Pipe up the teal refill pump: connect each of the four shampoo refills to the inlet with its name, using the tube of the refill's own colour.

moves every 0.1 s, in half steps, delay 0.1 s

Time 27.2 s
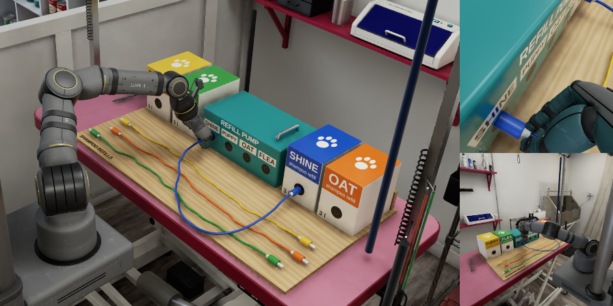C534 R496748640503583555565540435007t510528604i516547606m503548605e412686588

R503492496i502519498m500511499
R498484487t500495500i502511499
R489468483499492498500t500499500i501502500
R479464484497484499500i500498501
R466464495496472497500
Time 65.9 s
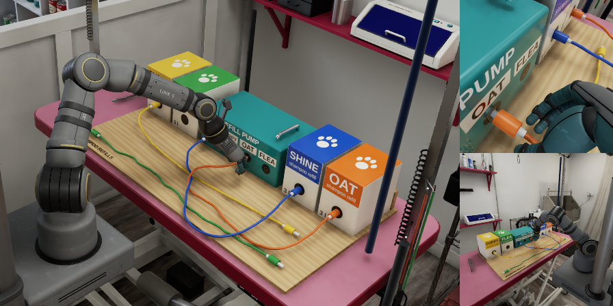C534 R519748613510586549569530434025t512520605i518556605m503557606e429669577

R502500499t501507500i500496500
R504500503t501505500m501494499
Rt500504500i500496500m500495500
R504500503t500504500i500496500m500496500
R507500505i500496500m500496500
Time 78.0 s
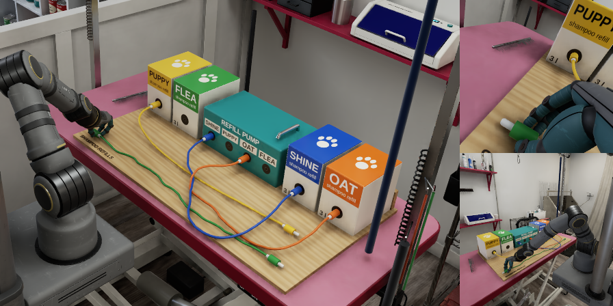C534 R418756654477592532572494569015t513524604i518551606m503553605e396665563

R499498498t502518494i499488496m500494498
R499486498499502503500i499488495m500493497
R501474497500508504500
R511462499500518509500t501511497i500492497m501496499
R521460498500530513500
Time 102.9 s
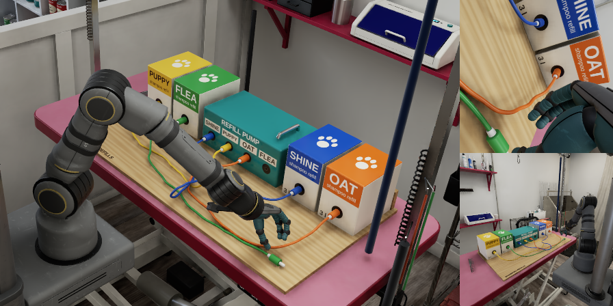C534 R542745532532592476569495572035t513516605i518563605m503563605e449654524

R504552496t500510498i500494499m500497500
R506554495t500504500i500496500m500496500
R506548495t500502501m500496501
R506538495t500501501i500497501m500496501
R504522498t500503500i500496500m500495500
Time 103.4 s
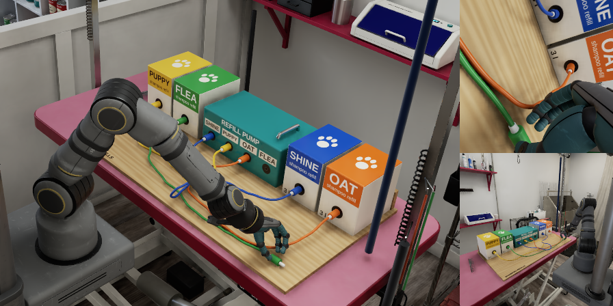C534 R543755531532592476569495572023t513522604i518557605m503558605e456657521

Rt500504500i500495500m500494499
Rt500505500i500494500m500494500
R502506499t500506500m500495500
Rt501501500i500493500m500499500
R501506497499500503500i500492499m500500499
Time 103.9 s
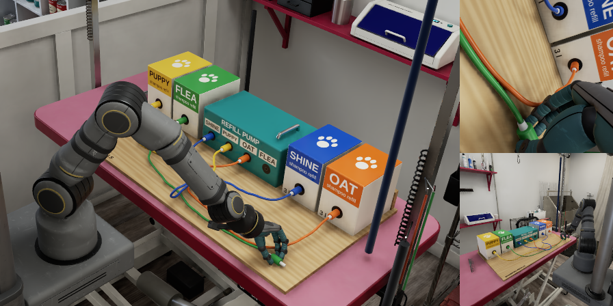C534 R543756531532592477569494572016t512525605i517554606m503552606e458658521

R500504496i500491499
R500500496i500489498
R500488496496498502500t500507498i500492497m500498499
R500474500494492501500t501515496i500488496m500496499
R496462513488482499500t502522493i499488495m500494498
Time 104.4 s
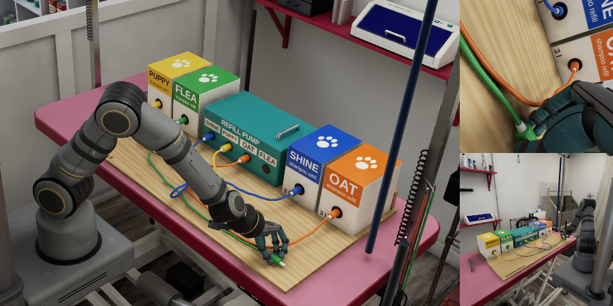C534 R543756530532592477569495572015t512523605i518549607m503552605e457658521

R492460529483472497500t502517495i499490496m500496499
R487468547478464496500i499489496
R485476559478462496500
R482482567476460496500t503516495
R482484567476460496500
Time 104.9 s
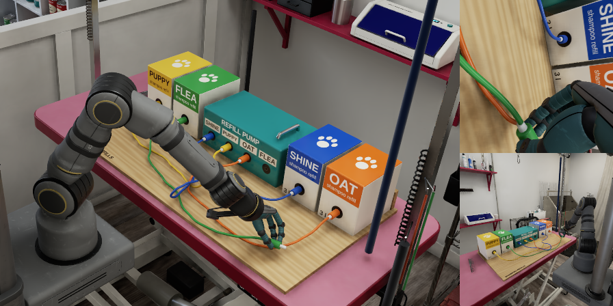C534 R542748537539588472552504585013t512525605i518550606m503551605e452655524

R482484567476460496500
R482484567478462496500
R481484570478462496500
R481488570478460496500
R482488567477460498500
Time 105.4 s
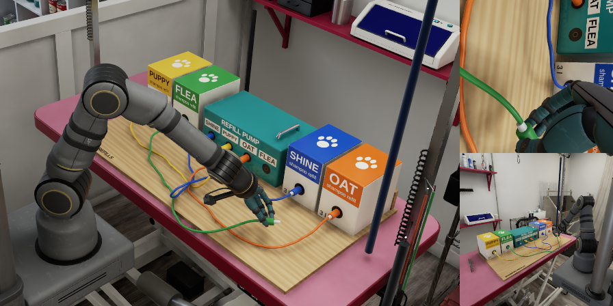C534 R538745552551581470525519595013t512525605i518550606m503551605e448653530

R482492567479460499500
R480492572483460502500
R480494577487458506500
R480496581487456511500
R480498581490456512500
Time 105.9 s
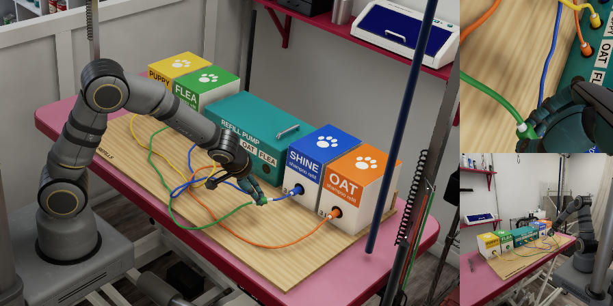C534 R533742568560576476494533594013t512525605i518550606m503551605e448653535

R480502581490456512500t503518494i499487495m501495497
R481502579490458512500t503519493i499486494m501494497
R483506578490458512500t503521492i499485494
R488508575490456512500
R499516570492458511500
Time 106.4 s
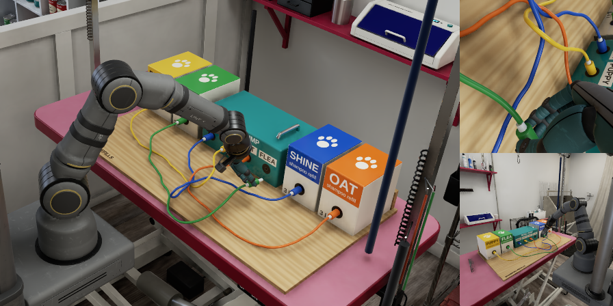C534 R529743587559580490461539583012t512525605i517549606m504550604e453656540

R511520562491460509500t503521493
R516522546493468508500
R519520529494476505500
R513512513
hold
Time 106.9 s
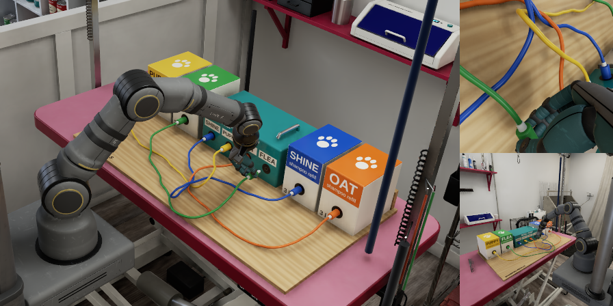C534 R530747600554584501436541566012t512525605i517549606m504550604e463664546

Rt503515495i500489496m500496498
hold
Rt503516495
R501500502t502516495
R505500506502504499500
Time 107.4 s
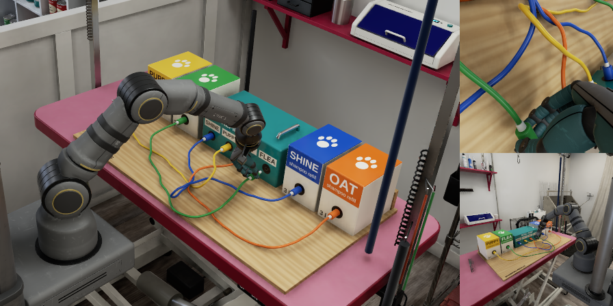C534 R531748600554584501435541564012t513525605i518549606m504550604e464665547

R512500514502508499500
R518500518502510499500
R518500518501510497500
R517500516
R514500515
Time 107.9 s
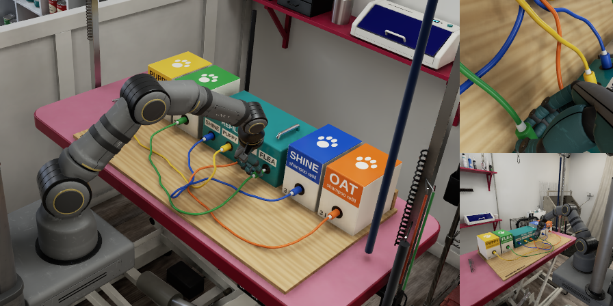C534 R534748604555584499439541568012t513525605i518549606m504550604e466667548

R514498515
R513498513
Rt502517495
R510500506t501519494i498487495
Rt501521493i498486495m500495499
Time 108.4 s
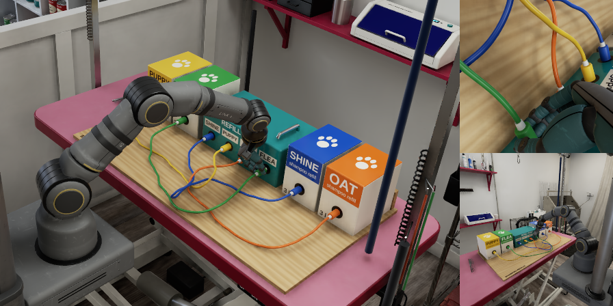C534 R536748606555584498440541569012t515525605i518550606m504550604e467669550

Rt501521492i499485494
hold
Rt500516495i499488496m500496498
R507500505t500505499i499496499m500499499
R508500507t500499500i499501500m500501500
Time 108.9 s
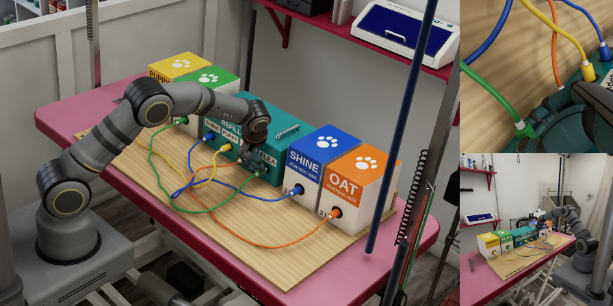C534 R536748606555583499440541569012t515526605i518550606m504550604e467669551

Rt500499500i499501500m500501500
R503500501t499499500i499502500m500502500
R487502484501496502500t499498500i499502500m500503500
R473502469501494502500t499495499i500506499m500506500
R464504460499490503500t499496499i500506499
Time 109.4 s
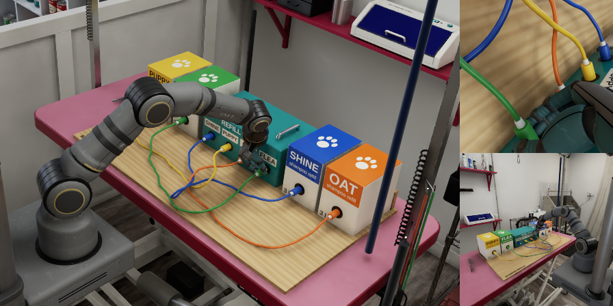C534 R536748606555584499439541568019t515522605i517553607m504554604e468670550

R465502462498492501500t499499500i500504499m500502501
R479502475498494501500t499501500
R490500489t499504500i500496500m499499501
R500500500t499506500i501495500m499495500
R504500504i501495500m500495500
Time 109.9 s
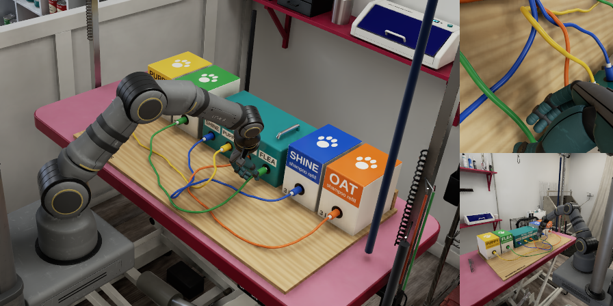C534 R530749600554584501436541565022t513522605i517556606m504557606e464665546

Rt500505500i500494500m500494500
Rt500505500i500495500m500495500
R506500504t500505500i500494500m500494500
R511500508t500505500i500494500m500494500
R516500514t500505500i500494500m500494500e508512516
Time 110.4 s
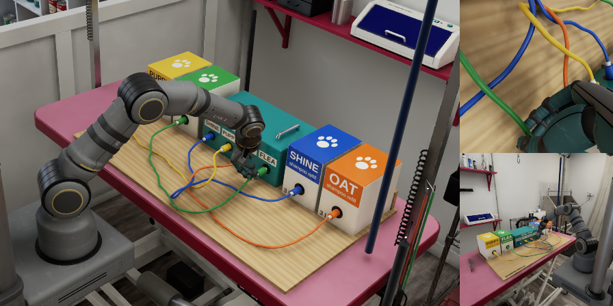C534 R531749601554584501436541565006t513530605i518548606m503548606e465665546

R518498518t499505500i500493499m500500499
R522498522t499502499i500493498
R528498524t499507498i499494498m500496499
R524500521t499512496i498492497m500494499
R521500514501500497500t500517494i498489496m500493499
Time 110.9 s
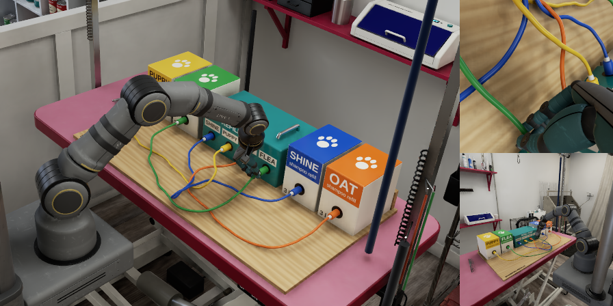C534 R533749603553585501435540564002t514530605i518543606m504545605e466668549

hold
Rt500517494m499494498
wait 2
R518500509t500510496i500497498m499500499
R513500504t499497499i500512501m499510501
R510500502t498487499i500518500m499512500
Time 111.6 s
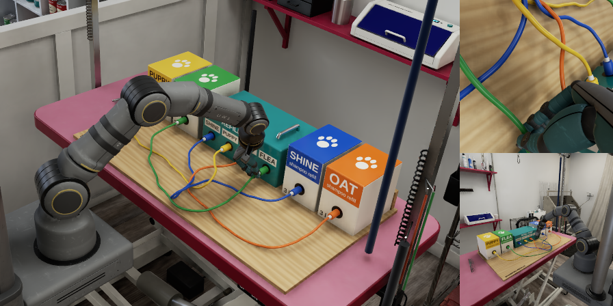C534 R533749603553585501435540564002t514531605i518544606m505546604e467668550

R503498501t498484500i500519499m499517501
R492486502i500511499m499518502
R482470500t500501500i500499500m498509503
R469446487t500499500i500501500m499503501
R459426471t500493500i500507500m500505500
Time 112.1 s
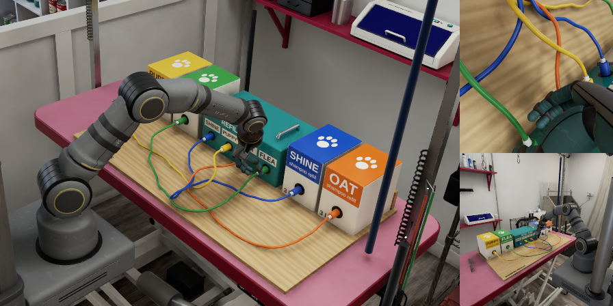C534 R532746603554584501436541565031t513518604i518560606m503563606e465666548

R453414456t500486500i500513500m501511500
R453410445t500483500i500516500m500515500
R455410442t500486500i500514500m500513500
R459416445
R469434455
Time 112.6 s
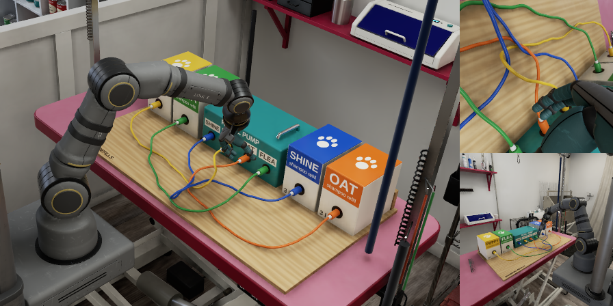C534 R521727592555584502436541565068t513499605i518580606m503580606e451655540

R478456469
R489476483
hold
hold
hold
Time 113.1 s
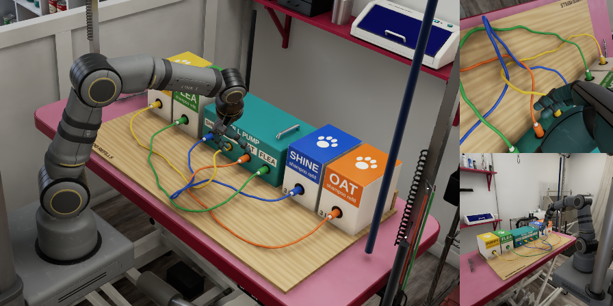C534 R517719587554584501436541565072t513497605i518582606m503581606e443651537

hold
hold
hold
hold
hold
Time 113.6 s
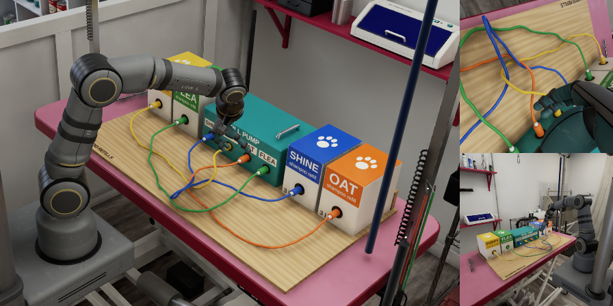C534 R517719587554584501436541565072t513497605i518582606m503581606e443651537

hold
hold
hold
hold
hold
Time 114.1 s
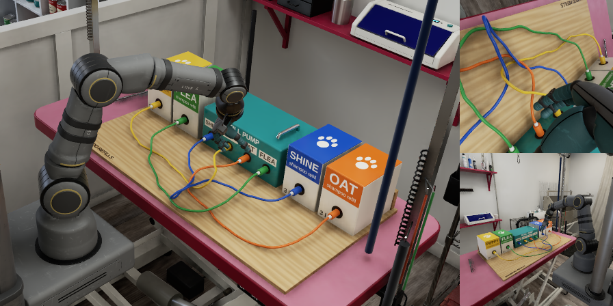C534 R517719587554584501436541565072t513497605i518582606m503581606e443651537

done
